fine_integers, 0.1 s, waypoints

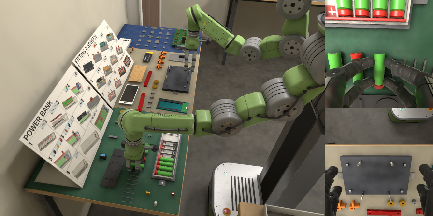R 447 -335 138, 0 0 -100, 0 100 0, 126, tips 18 -74 147, 18 74 147, -18 74 147, -18 -74 147. L 611 260 18, 0 0 -100, 3 100 0, 12, tips 18 14 146, 18 -14 146, -18 -14 146, -18 14 146. Base. Camera 433 826 899, 10 -71 -69, -99 -15 1
44655,-33467,13811,-6,-31399,3,12610,1842,-7385,14667,1842,7367,14673,-1842,7366,14673,-1842,-7366,14673,61112,26027,1819,451,31400,-13,1233,1820,1431,14600,1842,-1402,14575,-1842,-1396,14606,-1842,1448,14626,0,0,0

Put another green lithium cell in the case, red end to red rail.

44622,-33472,13817,-6,-31408,6,12610,1842,-7381,14669,1842,7362,14675,-1842,7362,14675,-1842,-7362,14675,60806,25853,3804,369,31384,-99,0,1820,705,14310,1842,-235,14090,-1842,-99,14084,-1842,152,14127,-9,33,3
